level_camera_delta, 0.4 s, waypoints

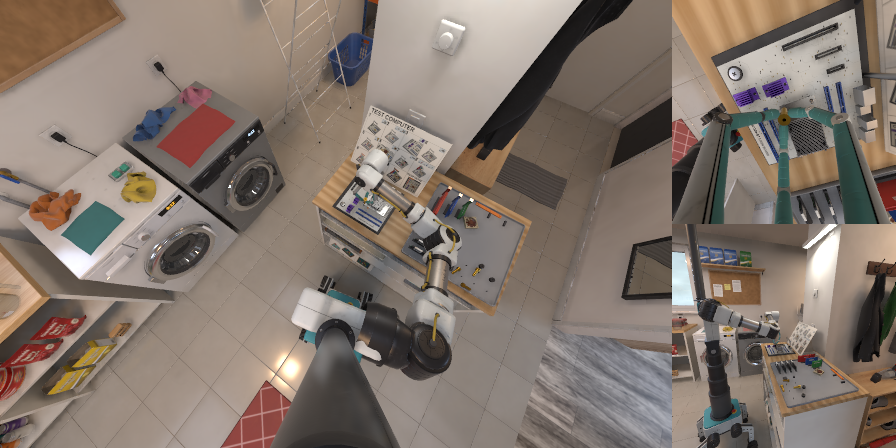R 141 979 508, 0 100 0, 100 0 9, 16, tips 0 -14 199, 13 6 199, -13 7 199. Base. Camera 1062, 0 93 36, 100 0 0

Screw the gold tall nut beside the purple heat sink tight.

R500500500500431499510t500494500i505504500m495503500 B500500500
